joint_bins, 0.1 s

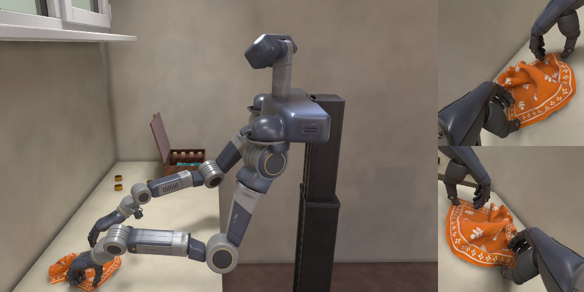R joints -10 47 -38 42 23 -34 5, 657 85 821, 17 10 -98, 83 52 20, 40, tips 15 19 125, 21 74 125, 4 74 125, -12 75 122, -28 77 109. L joints 29 30 -24 66 31 -53 -27, 627 265 818, 13 -4 -99, -96 24 -14, 33, tips 15 -23 124, 21 -71 125, 4 -71 125, -12 -72 122, -27 -74 109. Torso joints 615. Base. Camera 116 1115 1542, 10 -95 -29, -99 -11 0

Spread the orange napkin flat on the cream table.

128 129 128 127 131 127 124 109 127 128 128 128 128 128 128 128 128 128 128 128 128 128 128 128 129 128 127 128 126 128 88 128 128 128 128 128 128 128 128 128 128 128 128 128 128 128 128 128 128 128
